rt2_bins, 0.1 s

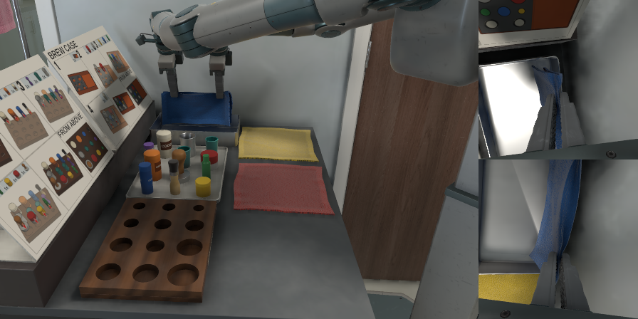R 742 94 146, 25 -23 -94, 71 -62 34, 7. L 851 211 146, 25 -23 -94, 71 -61 34, 8. Base. Camera -319 894 571, 68 -57 -46, -64 -77 1

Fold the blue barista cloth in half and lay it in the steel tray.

0 128 128 125 128 128 128 240 128 128 126 128 128 128 240 128 128 128
